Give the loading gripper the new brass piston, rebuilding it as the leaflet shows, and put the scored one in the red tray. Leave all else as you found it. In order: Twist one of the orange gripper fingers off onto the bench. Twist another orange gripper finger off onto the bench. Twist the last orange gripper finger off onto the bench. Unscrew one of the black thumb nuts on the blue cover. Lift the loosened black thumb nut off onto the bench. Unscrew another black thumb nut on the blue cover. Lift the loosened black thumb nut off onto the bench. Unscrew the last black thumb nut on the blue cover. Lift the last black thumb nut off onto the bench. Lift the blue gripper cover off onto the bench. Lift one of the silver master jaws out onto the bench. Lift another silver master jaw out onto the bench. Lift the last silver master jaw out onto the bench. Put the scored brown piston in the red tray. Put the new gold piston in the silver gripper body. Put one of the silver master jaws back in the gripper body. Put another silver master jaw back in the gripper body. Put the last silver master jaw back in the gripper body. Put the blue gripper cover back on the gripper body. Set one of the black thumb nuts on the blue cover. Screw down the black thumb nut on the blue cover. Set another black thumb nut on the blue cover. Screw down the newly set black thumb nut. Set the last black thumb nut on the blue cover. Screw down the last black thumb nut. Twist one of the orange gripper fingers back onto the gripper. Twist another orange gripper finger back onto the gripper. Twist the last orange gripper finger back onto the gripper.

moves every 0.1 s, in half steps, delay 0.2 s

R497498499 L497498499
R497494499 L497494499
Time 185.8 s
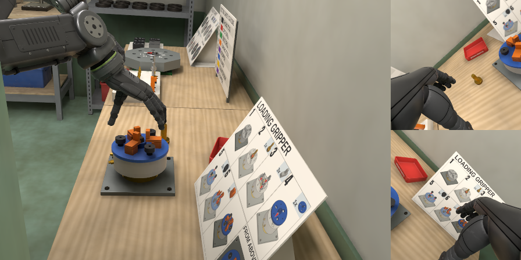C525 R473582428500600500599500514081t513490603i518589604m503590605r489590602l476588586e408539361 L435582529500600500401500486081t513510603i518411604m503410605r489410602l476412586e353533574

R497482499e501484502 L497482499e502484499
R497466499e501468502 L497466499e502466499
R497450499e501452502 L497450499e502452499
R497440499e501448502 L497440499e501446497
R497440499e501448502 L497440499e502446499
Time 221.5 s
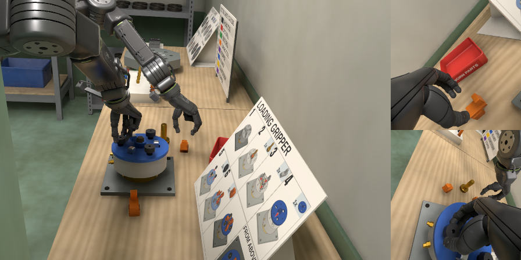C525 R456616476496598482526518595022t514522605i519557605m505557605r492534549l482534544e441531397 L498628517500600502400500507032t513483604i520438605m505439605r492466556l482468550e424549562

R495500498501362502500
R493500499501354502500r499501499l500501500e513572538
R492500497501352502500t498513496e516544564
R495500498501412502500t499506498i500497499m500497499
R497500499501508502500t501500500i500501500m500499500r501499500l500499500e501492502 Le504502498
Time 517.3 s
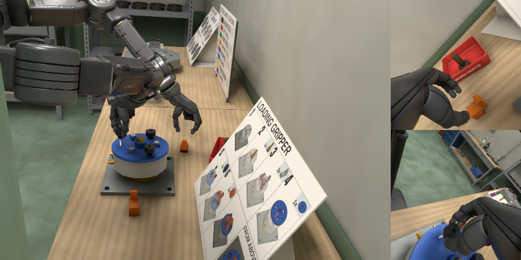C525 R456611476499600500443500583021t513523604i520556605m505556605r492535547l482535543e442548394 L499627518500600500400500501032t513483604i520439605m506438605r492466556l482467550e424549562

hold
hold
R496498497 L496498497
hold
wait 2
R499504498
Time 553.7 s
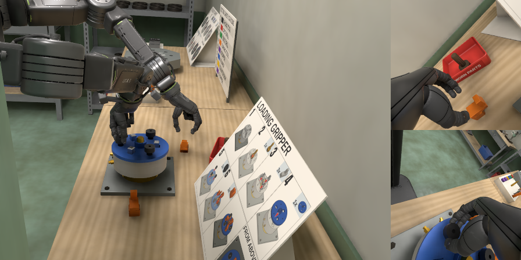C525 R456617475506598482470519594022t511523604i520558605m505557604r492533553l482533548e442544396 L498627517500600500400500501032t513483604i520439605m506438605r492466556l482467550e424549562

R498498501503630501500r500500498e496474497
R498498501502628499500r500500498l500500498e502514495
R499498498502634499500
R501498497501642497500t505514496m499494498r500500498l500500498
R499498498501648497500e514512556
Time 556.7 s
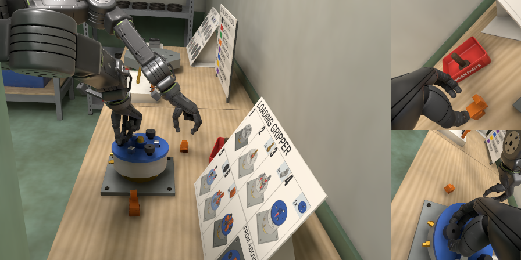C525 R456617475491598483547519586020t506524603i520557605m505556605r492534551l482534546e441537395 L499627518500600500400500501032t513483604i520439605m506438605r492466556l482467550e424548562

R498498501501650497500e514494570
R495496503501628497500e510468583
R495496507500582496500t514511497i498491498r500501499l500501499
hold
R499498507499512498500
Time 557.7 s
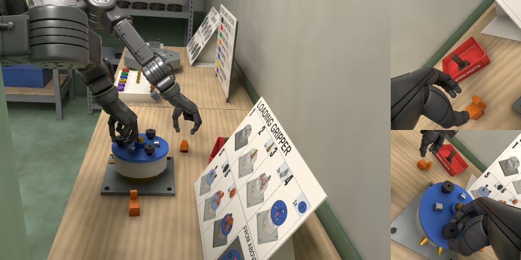C525 R456617475483598501598517497018t506525603i520557605m505553604r492536547l482535543e443537407 L498627517500600501400500501032t513483604i520439605m506438605r492466556l482467550e424548562

R496496509500386500500t500499500i501501500m500501500e490486455
R494496510500360500500t500499500i501501500m500502500e488482447
R492498506502356499500t501499500i500502500m500502500e488478459
R495498503503364501500t500499500i500503500m500502500e491480473
R496496502503370501500t500499500m500501499
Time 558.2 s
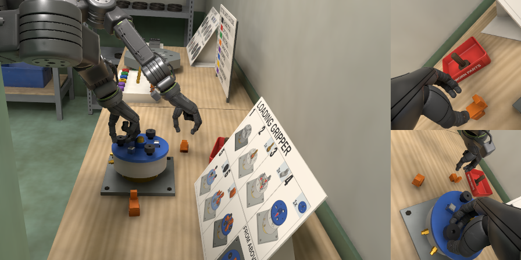C525 R456617476487598487574519565024t507521604i520558605m504557604r492535548l482535543e442533399 L499627518500600500400500501032t513483604i520439605m506438605r492466556l482467550e424548562

R496496502502376499500i500501500e502542474
R496498502504376498500
R496500497502370499500m500499500
R495500496501362502500t503501500i500499500m501503502r500500502l500499502
R494500497501354502500t506504501i500495500m501498502r500499507l501498507
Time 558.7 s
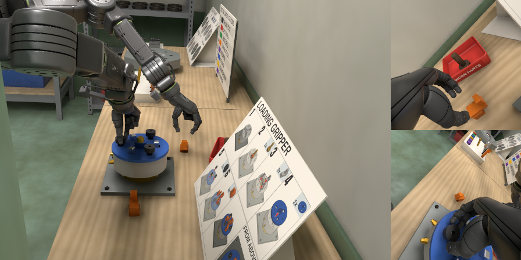C525 R456616476501598482500518598027t507519604i520561605m504558603r492535548l482535543e441537395 L498627518500600500400500501032t513483604i520439605m506438605r492466556l482467550e424548562

R493498499501352502500e513550559
R494498501501412502500t504502500i500499500m501500500r500499505
R498498501500508500500t501506498i499498499m500499499r500500501l500500501
R500500500499592498500t499513496i499496499m500497498r500500498l500500498e492472463
R499500498499634498500t500513496
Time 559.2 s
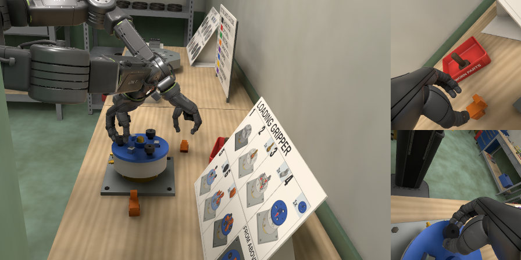C525 R456616476513599489425517564025t514520605i520558605m506558605r492534555l482533550e444550401 L499627518500600500400500501032t513483604i520439605m506438605r492466556l482467550e424548562

R500498500502642499500t502513497i499494499m500496499r500500498
R500498500503638501500t506512497i499493498m500495498r500500498l501501498e489422488
R497498499503632501500t509513497i498491498m500493498r500500498e492434502
R495498498503628501500t511513497r500500498l501500498e496486493
R493498499502630499500t513513497m499497500r500500498l500500498
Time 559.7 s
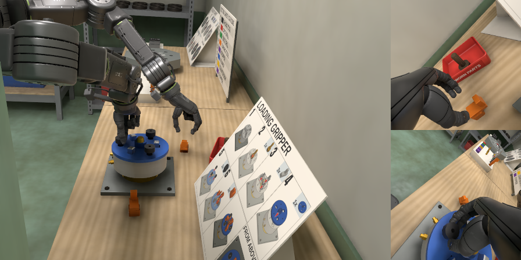C525 R457617476500598482504518598019t506525603i520557605m505555604r492534552l482533547e442540395 L499627517500600500400500501032t513483604i520439605m506438605r492466556l482467550e424548562

R497498499501638497500
R497498499501644497500t515514496m499495498r500500498l500500498
R497498499501648497500e514506561
R500498500501634497500t509511497i499493498m500496498l500500499e511472580
R502498499498552496500t500504499i499498499m500497499l500500501e503456548
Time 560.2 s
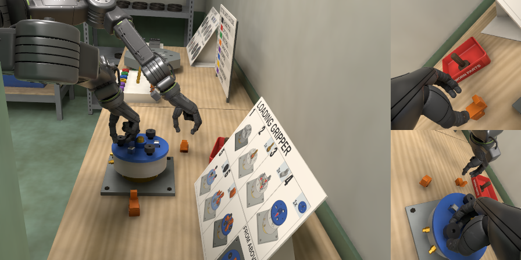C525 R456617476483598494590518540022t512523604i520557605m505558605r492534549l482533544e443541398 L498627517500600500400500501032t513483604i520439605m506438605r492466556l482467550e424548562

R501498497498458496500t493500500i500501500m500498500r500500501
R499498498499388498500t495500499i500503500m500499500e488474461
R496498497500362500500t496499499i500504500m500501500
R497498499500360500500t498499499i500504500m500502500
R496496502502366499500t503500500i500501500m501501500r500500502l500500502
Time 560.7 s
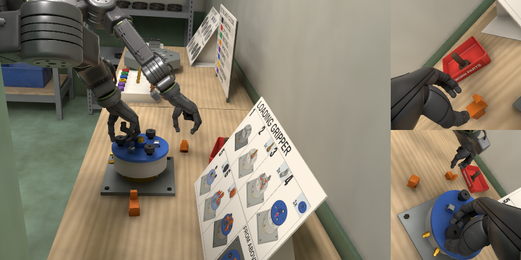C525 R456617476485598490580518557025t509521604i520559605m505558605r492534550l482533545e442534400 L499627517500600500400500501032t513483604i520439605m506438605r492466556l482467550e424548562

R497496504504374498500t504503501i500496500r500500506l500499505e500518482
R497496504504376498500i500496500m501500500e505560475
R498498501504402498500t502499500i500496500
R499498498503474501500t500504499i499500500m500498500
R501500497502552499500t500511497i499498499m499495499r499500498l500501498
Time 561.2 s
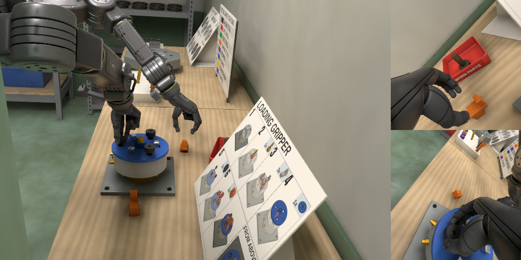C525 R456616476500598482503518598026t514520605i520557605m506560605r492534555l482532550e441539395 L498627517500600500400500501032t513483604i520439605m506438605r492466556l482467550e424548562

R499500498500608500500t501516496i499495498m499493498l501500498e497492495
R497498499500630500500t501514497i499493498e501518493
R500498500502642499500t503513497i499492498m500494498r500500498l501500498
R504496498502646499500t506512497m500492498r500500498e510522528
R504498498501648497500r500500498l500500498e514506556
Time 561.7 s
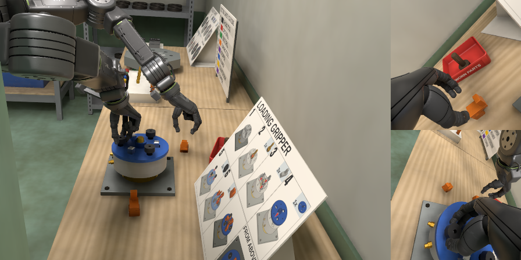C525 R456617475490598484553519583022t509524604i520557605m505558605r491534553l482533548e441538394 L498627518500600500400500501032t513483604i520439605m506438605r492466556l482467550e424548562

R499498498501646497500t510512497m500494498r500500498l500500498e512478584
R496496502501608497500t512513497m500497499r500500498e508468575
R496496505498562496500
Rt514513496r500501498l500501498
hold
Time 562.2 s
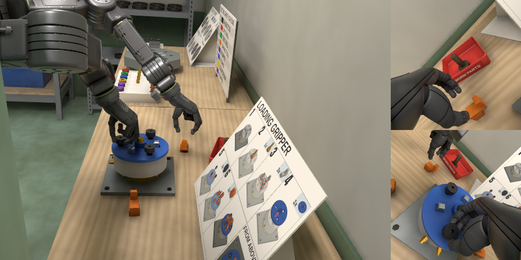C525 R456617475483598501598517502019t506524603i520556605m505554604r492533550l482533545e443538404 L499627517500600501400500501032t513483604i520439605m506438605r492466556l482467550e424548562

hold
R498496505500494500500t512511498r500501499 L497524504
R497492506500490500500t505504500i499497500m500499500r500500499 L497550504
R497488506500490500500t500499500i500501500m500501500r500500501 L497568504
R497484506t500499500i500501500m500502500l500500501 L497568504t500498500i500502500m500503500
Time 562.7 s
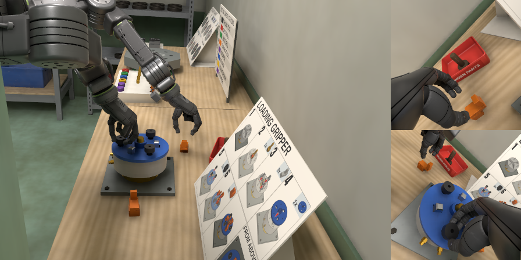C525 R456616475484599501599516499019t506524604i520557605m505555604r492535548l482534543e443536406 L498631517500600501400500501032t513483604i520439605m506438605r492466556l482467550e424551561

R497478504t500499500i500502500m500502500e496480502 L496556502t500495500i500504500m500505500
R496474502t501499500i500502500m500502500e494468505 L496540502m500505500
R497468499t500496500i500504500m500504500e491460509 L497522499t500496500i500504500m500506500
R496466497t502495500i500503500m500504500r500499501l500500501e491462500 Lt500496500i500504500m500501499
R498474496t504496500r500500502l500500502e494476501 L496502497500502500500t500501500i500502500
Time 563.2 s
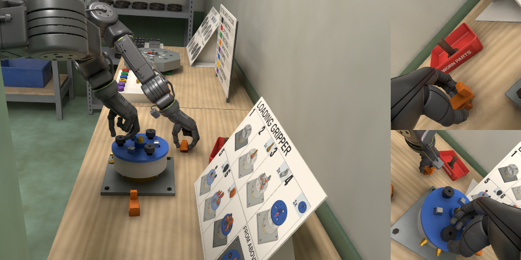C525 R456612476484599500599516502026t506521604i520560605m505558605r492534550l482534544e442531407 L499642518500600500400500501024t513479604i520442605m506443606r492466556l482467550e425558559

Rt505497500m500502500l500500503 Lt501493499m499504499r500500499l500500499
Rr500500502 Lt501486496i499505499m499508498r500500497l500500498
Rt503499501 Lt502480494i499508498m499510497l501500498
Rr500500502l500500501 Ll501500498
Rr500500502l500500501 L497496499t502481494i499509497m500511496r500500498l501500498
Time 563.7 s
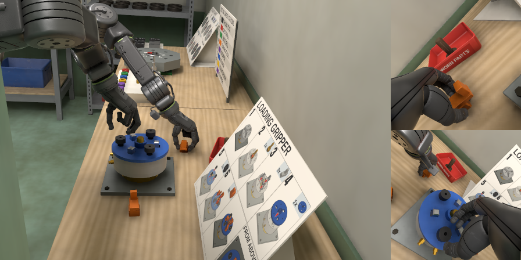C525 R456609476483599500599517502033t511516604i520562605m505562605r492534552l481534547e441528407 L498643518500600500400500502021t513478604i520444605m505444605r492466554l482467549e425558559

Ri500501500l500500501 L497484499r500500498
Rr500500502 L499466498r500500498l500500498
Rm500501501l501499502 L499448498t501481494r500500498l500500498e499468507
R497498499 L497440499e499458507
Rl501500501 L497454499i499508498m499510497r500500498l500500498e498470505
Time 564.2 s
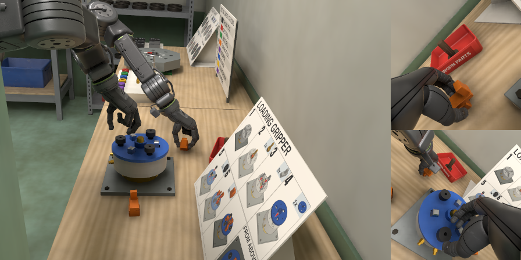C525 R456609476483599500599517502034t512516605i520562605m505562605r492534554l481534548e441528407 L499639518500600500400500502021t513478604i520444605m506444605r492466551l482467546e425557560

Rl500500501 L497474499
hold
Lm500510496r500499499l500499499
hold
R497498495500498500500 L497494499500498500500
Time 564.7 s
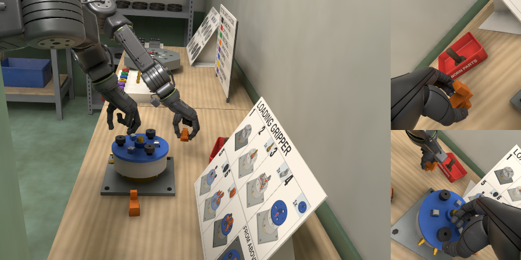C525 R456609476483599500599517502034t512516605i520563605m505563606r492534555l482533551e441528407 L498633518500600500400500502021t513478604i520444605m505444606r492466549l482467544e424552561

R499496473499494498500 L495470496500492500500
R504494444500488496500 L492442493500484500500r500499499l500499499
R510490411503482492500 L479414482502476499500
R511488388504478491500e463490377 L463404468502468499500e499446498
R510486377503474489500e448492367 L445408447504464498500
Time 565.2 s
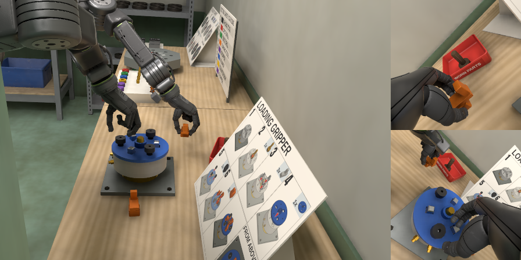C525 R457608470485599499599515506034t512516605i520563605m505563606r492534555l482533551e441527403 L498627517500600500400500496021t513478604i520444605m506444606r492465548l482466543e424550562

R509486375502474490500e436510357 L429426433502462499500r499499499
R512486376502474490500e423534353 L416448422503464501500
R513488378502474490500e409552353 L409466417503466501500e526454441
R513488378502474490500e394562363 L407478413503470501500e532438415
R512488381501476488500e389560382 L405484414503470501500e529420397
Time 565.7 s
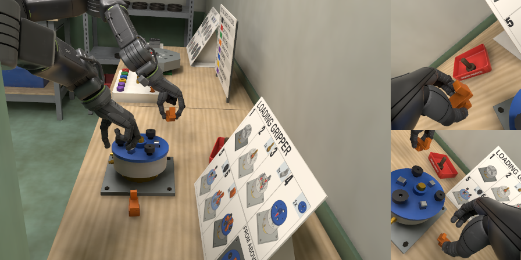C525 R461605442493600500596507527034t512516605i520563605m505563606r492534555l482533551e425531367 L483610503501600501405501468021t513478604i520444605m506444606r491464547l482465543e426538557

R510488398502478490500 L406488416503470501500e524418381
R506492422500484491500 L413496424503470501500e516426372
R502494456500490496500 L436514448503476501500e514460398
Re479514486 L464532474503482501500e514498436
R500498500 L486532494e511514469
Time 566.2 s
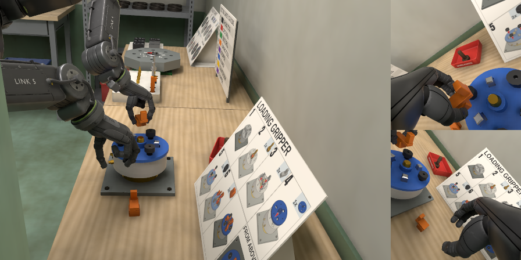C525 R463603422500600500591500540034t512516605i520563605m505563606r492534555l482533551e407539349 L466608487501600503413502450021t513478604i520444605m506444606r491464547l482465543e430524539

hold
hold
hold
hold
hold
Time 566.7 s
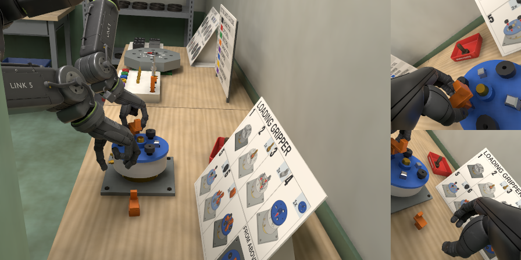C525 R463603421500600500591500541034t512516605i520563605m505563606r492534555l482533551e405541348 L463613485500600504416502445021t513478604i520444605m506444606r491464547l482465543e432524530

hold
R498498505 L500500504
hold
hold
L496498502
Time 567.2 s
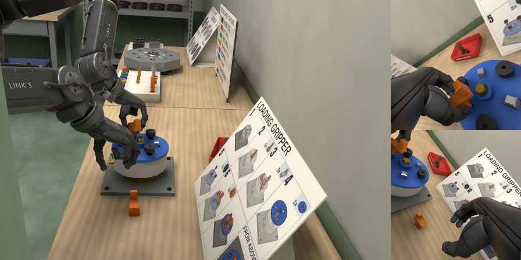C525 R463603421500600500591500541034t512516605i520563605m505563606r492534555l482533551e405541348 L463613485500600504416502445021t513478604i520444605m506444606r491464547l482465543e432524530

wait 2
L497504504497498499500
L498508505496498500500
L497512506
L497510504
L496510502
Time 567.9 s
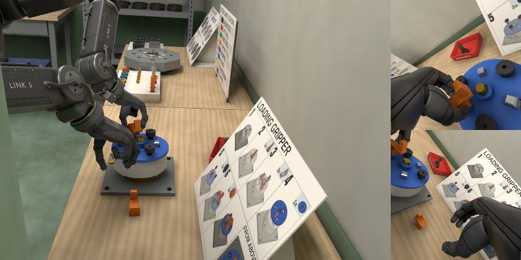C525 R463603421500600500591500541034t512516605i520563605m505563606r492534555l482533551e405541348 L463614486500600502417501445021t513478604i520444605m506444606r491464547l482465543e432525531

L498510501
hold
hold
hold
hold
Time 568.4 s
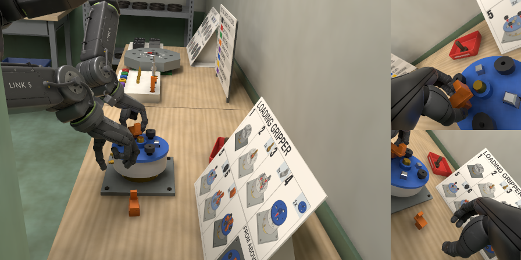C525 R463603421500600500591500541034t512516605i520563605m505563606r492534555l482533551e405541348 L463616486500600502417501445021t513478604i520444605m506445605r491464547l482465543e432527531

L498506501499500498500t502470488i498514496m499515494r500500501
L498512501t504461479i497520492m499520490
L496518502497500499500t505460479m499521490
L499520503t506459477i497521491m498522489
L499520503r500500499
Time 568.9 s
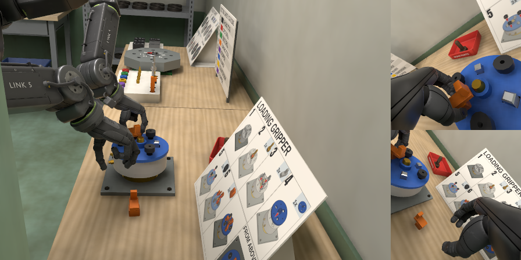C525 R463603421500600500591500541034t512516605i520563605m505563606r492534555l482533551e405541348 L463618486501600502417501445020t512477604i519445605m507445605r491464548l482465543e433528531

L497522504
L496526505
hold
L497518506
L497510506t506462480i502520493m504519491
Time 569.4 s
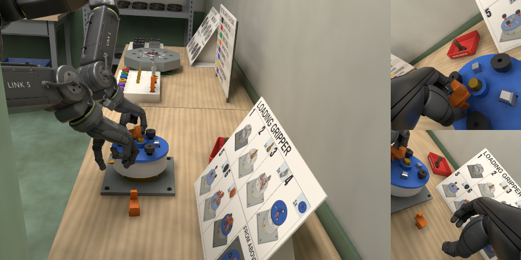C525 R463603421500600500591500541034t512516605i520563605m505563606r492534555l482533551e405541348 L463619485501600501417502445019t512477604i515445605m500446605r491464547l482465543e433529531

L496502505t505465484i502517494m504517492
L496494505t504468486i501515495m503516493e498492496
L498492501t502472489i499513496m500514494
L498488501t501476492i499511497m500512496
Lt501479493i500509497m500510496
Lt500481495i500508498
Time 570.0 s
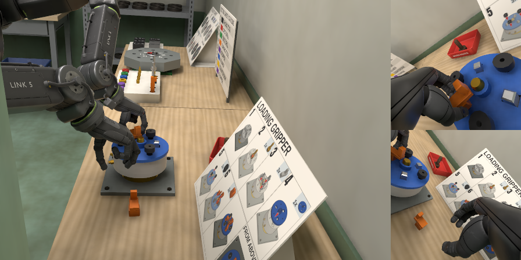C525 R463603421500600500591500541034t512516605i520563605m505563606r492534555l482533551e405541348 L463618486500600501417501444020t514478604i519445605m505446605r491464547l482465543e433528531

Lt500484495i499507498m499508496
Lt500485496i499506499m499508497
Lt500486496i499505498m499507497
Lt500490498i500504499m500506498
L498496501t500496499i500502499m500502499
R497502504t500501500i500499501m500499500 L498498501t500501500i500499500m500499500
R503518514500506500500 L496500502
R511538526500512500500i500499500 L496498502t500501500i500498500m500498500
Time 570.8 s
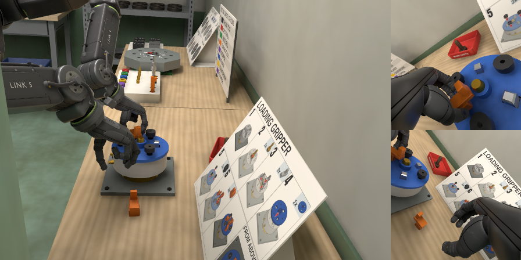C525 R463603421500600500591500541034t512516605i520563605m505563606r492534555l482533551e405541348 L463618486501600501417501445023t514480605i520444605m505444606r491464547l482465543e433527531

R520562542500518500500 L497494504t500502500i500498500m500498500
R523576551499522498500 L499486503t500505500i500495500m500494499r500501501l500500501
R524584558501524497500 L499470503t499503499i500496500m500495499r500502503
R524582558501526497500e578538567 L496456502i500498500r500501505l500501503
R519570549502522499500 L496446502m500499500l501503504
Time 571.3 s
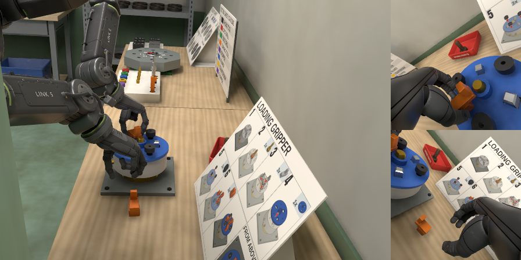C525 R467614428500600500595500531032t512517605i520561605m505562606r492534555l482533551e414543354 L463616486501600501417501445031t514483605i520440605m505440606r491465547l482465543e432527531

R513552538500516500500 L496446502t499499500r500500502l501502505
R507530521499510498500 L496460502r500500502
R501514511
Lr500500502l500500501
Lr500500502l500500501
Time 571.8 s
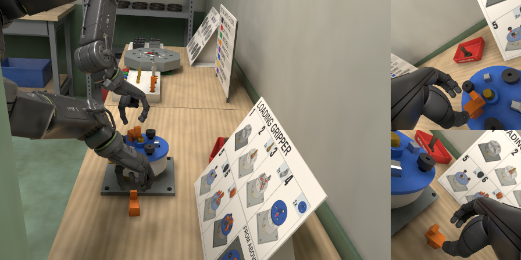C525 R471627436500600500598500518032t512517605i520562605m505562606r492534555l482533551e427550366 L463607486501600501417501445032t512483604i520439605m505438605r491466553l482468548e430521534

hold
R498502501
R498524501 Lr500500501
R500548500
R500564500500498500500
R498566501t500503500i500498500m500496500
